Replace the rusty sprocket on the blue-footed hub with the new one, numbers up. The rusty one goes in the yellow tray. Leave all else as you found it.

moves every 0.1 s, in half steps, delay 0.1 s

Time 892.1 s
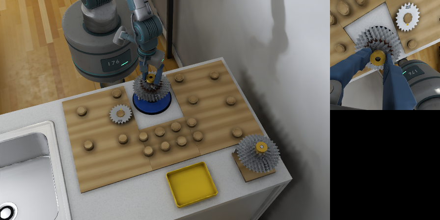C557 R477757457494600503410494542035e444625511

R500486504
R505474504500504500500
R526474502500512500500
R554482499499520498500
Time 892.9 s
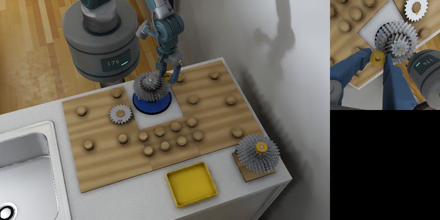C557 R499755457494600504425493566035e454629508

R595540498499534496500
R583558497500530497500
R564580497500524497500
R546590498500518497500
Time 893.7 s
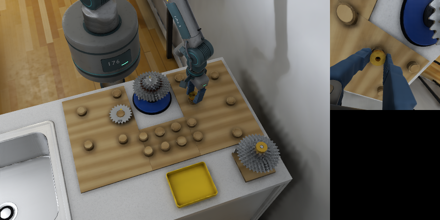C557 R521783456496600505446493584035e477647494

R497506501
R497502501
hold
hold
R497498501500500500500
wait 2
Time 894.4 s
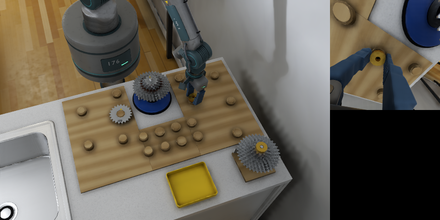C557 R521784456497600505446494584035e477647494

hold
R497498501500500500510
R497498501500500500508
hold
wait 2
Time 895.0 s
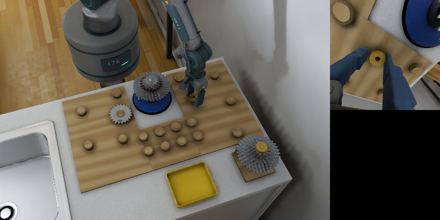C557 R521784456497600505446494584043e477647494

hold
R497492501
R496482502
R495466504
R495442504
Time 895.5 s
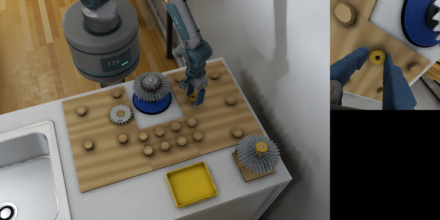C557 R521780456497600505446494584043e475645495

R486422503
R466418505501502503500
R444426508500502507539
R423436512499502509500
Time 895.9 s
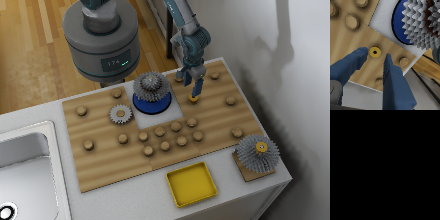C557 R514764457495600505447493584046e466636502

R408444516499502509500
R400452519499502511500
R398458518499502511500
R396466518500504512500
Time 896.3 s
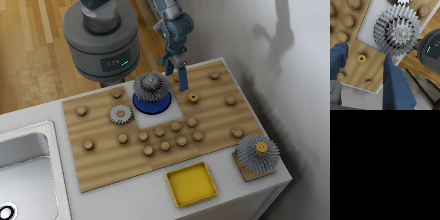C557 R494754461489599504449491585082e452627511

R400478516500504512500
R417498515499502511500
R441514510500500509500
R468526506
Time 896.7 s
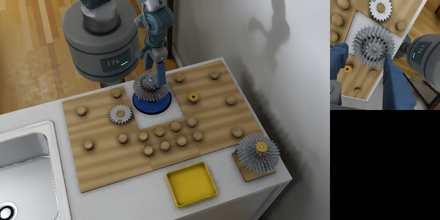C557 R476753464483598504451488586082e445624515

R487526503
hold
hold
hold
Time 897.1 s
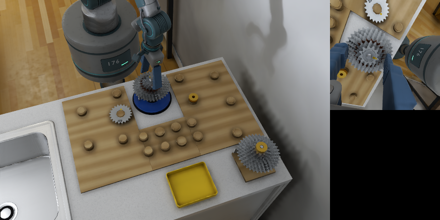C557 R475756464482598504451487586082e446625513

hold
R499510502
R499520502
R497524501
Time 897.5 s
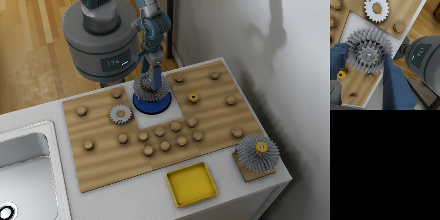C557 R475759464481598504451487586082e447626512

R498522499
R500516500
R501508498
hold
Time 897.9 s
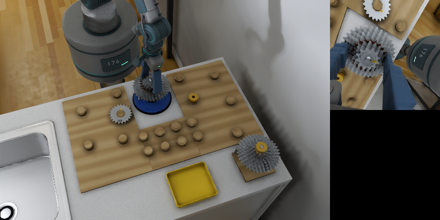C557 R475763463481598504451487586082e449627509

hold
R499498502500502500488
hold
hold
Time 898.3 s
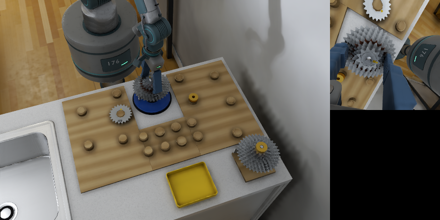C557 R475763463481598505452487586074e449627509

hold
R497500501500500500494
hold
hold
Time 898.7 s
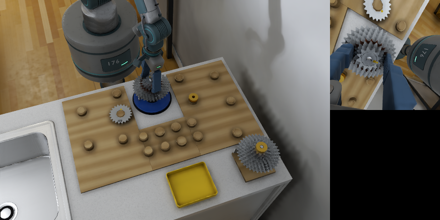C557 R475763463482598504451487586073e449627509

R496490503
R496480503
R498472504
R498466504
R498464504
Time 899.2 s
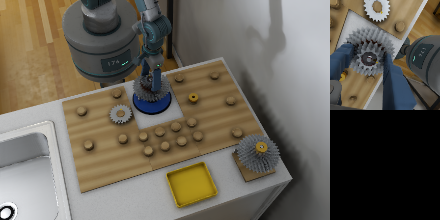C557 R475758463481598505452487586073e447625512

R501462503
R508464506
R520470514
R535486528
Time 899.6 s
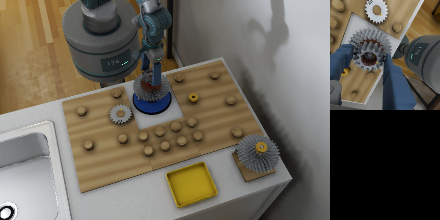C557 R476751464481598505452487586073e445624516

R551504541
R566524552
R577538562
R582546564501502498500
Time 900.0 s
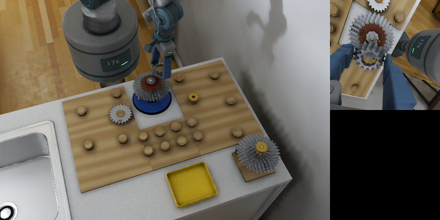C557 R489754474480598504452487586073e452626517

R584550565
R581554563
R574554559
R559550548500502496500
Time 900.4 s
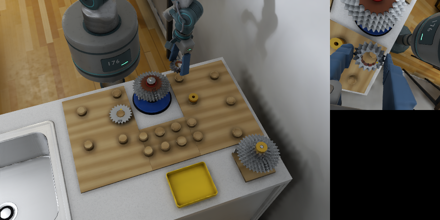C557 R507766487480598504452486587073e468632517

R543544536
R524534520
R509522509
R501510503
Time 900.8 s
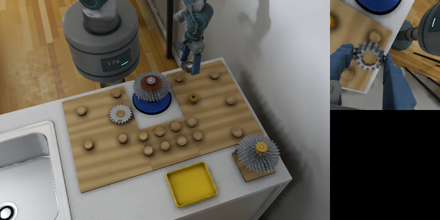C557 R515775494481598504453487587073e476636516

R499500502
hold
hold
R488500497
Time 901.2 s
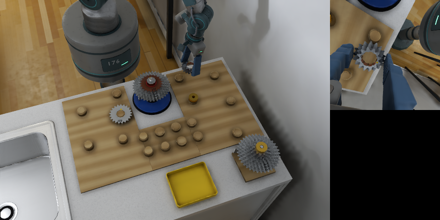C557 R515776494481598505453487587073e476636516

R476504489
R461510479
R448514473
R451522477
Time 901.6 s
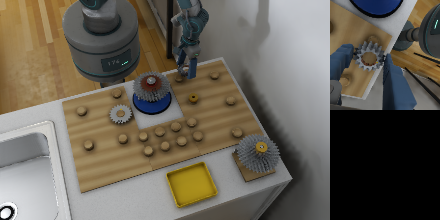C557 R508778490482598505453487587073e474636513

R464526483
R481522493
R492516498
R497510501
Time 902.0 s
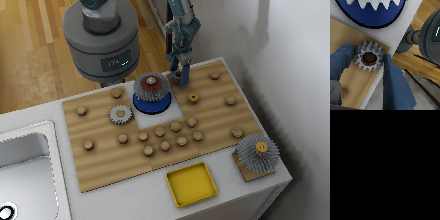C557 R503784488481598505453487587073e475638510

R497506501
hold
R497500501
hold
hold
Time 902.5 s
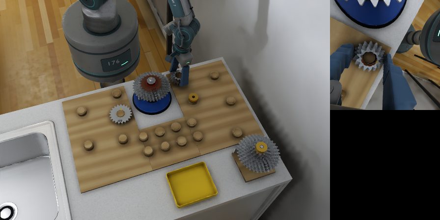C557 R504784487482598504453487587073e476639510

R497498501
hold
hold
hold
R497496501
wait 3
R497498501500500500510
R497498501500500500508
hold
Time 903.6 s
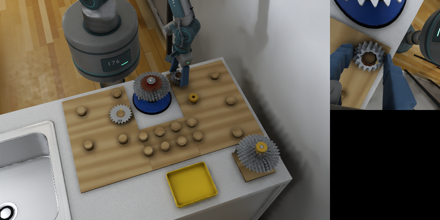C557 R504784488481598505453487587083e476639509

hold
R497496501
R496486503
R496472505
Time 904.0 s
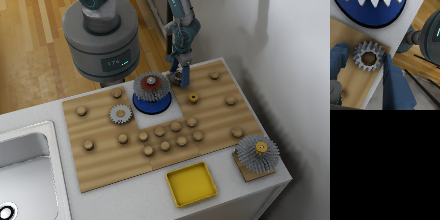C557 R503784488481598505453487587081e475638510

R496446503
R495426497
R484422486
R471430473500502500470
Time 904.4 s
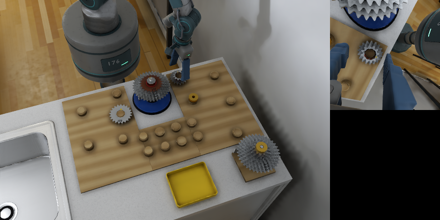C557 R502770487482598504453487587081e465631515

R452442453
R437454437500502500500
R427466429497504501500
R428474427497504501500
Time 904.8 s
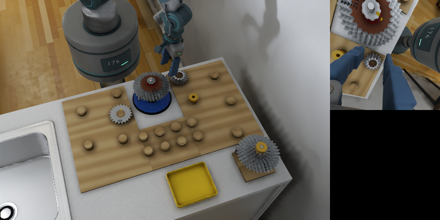C557 R490760474483598505455488588051e454627515

R430478431497502501500
R436480437497502501500
R452486455497502501500
R471490472
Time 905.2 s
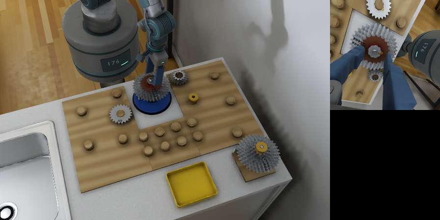C557 R477756461484599505456489589051e447626512

R486494487
hold
hold
R499500502
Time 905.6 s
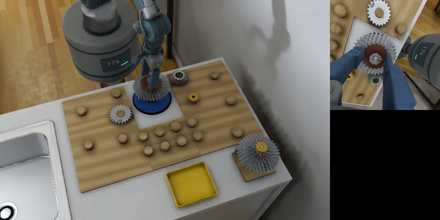C557 R476755459483598504456489589051e446626511

R499510502
R499522502
R502528501
R502528501
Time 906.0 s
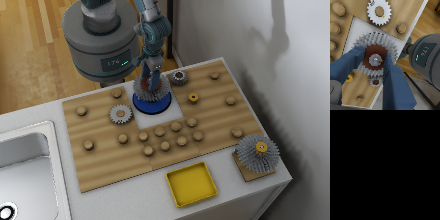C557 R476760459483598504456489589051e448627509

R500520500
R497510501
hold
hold
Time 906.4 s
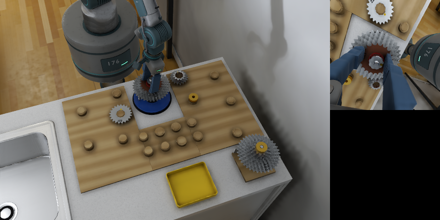C557 R476763459483599503456489589051e450628507

hold
R497500501500500500490
R497500501500500500490
R497500501500500500490
R497500501499500502491
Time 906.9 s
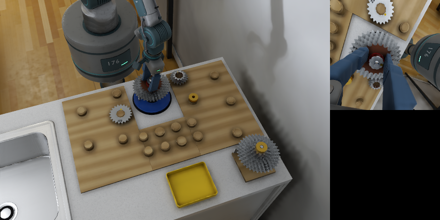C557 R476763459483599503456490589041e450628507

hold
hold
hold
R498500504502500501495
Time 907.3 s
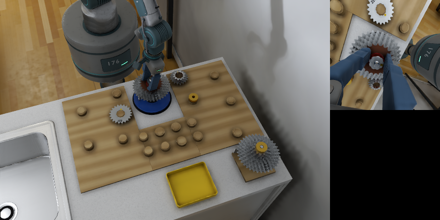C557 R476763459483598503456490589037e450628507

hold
hold
R497492501
R497484501
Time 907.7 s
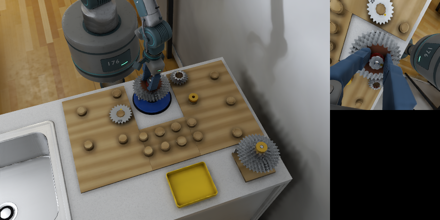C557 R476762459482598504456489589037e450628507

R499476502
R498472504
R499470502
R497470501
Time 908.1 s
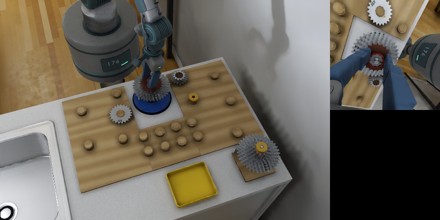C557 R476757459483598504456489589037e447626510

R493474497
R486478492
R471486481500498500500
R454498471
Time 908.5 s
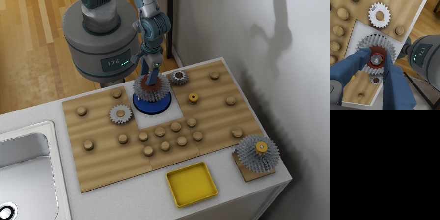C557 R473753457483598504455489589037e445625512

R436514456500496500500
R423528448500494500500
R417538442497492501500
R418548444497494501500
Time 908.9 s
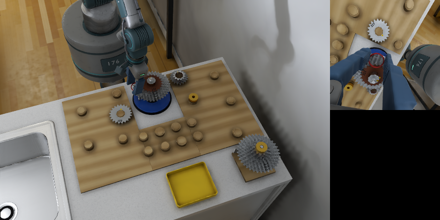C557 R458758445483599504452489587037e441627504

R431558455499494502500
R447566464
R466566478496498503500
R483562489
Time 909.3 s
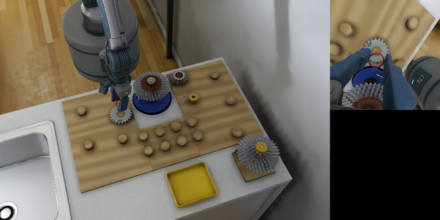C557 R446772437483598503449488585037e440634490

R494544499497498501500
R499526502
R499510502
hold
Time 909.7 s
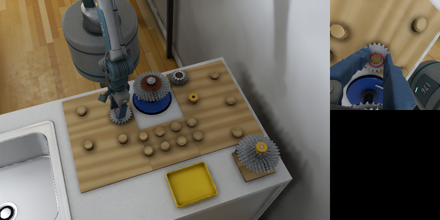C557 R445780436482598502449489585037e441637486

R501498503
hold
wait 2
R501506503
R502512501
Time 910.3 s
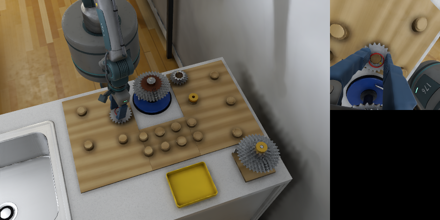C557 R445780436482598502449489585037e441637485

R502514501
R500510500501500498500
R499506502
R499504502
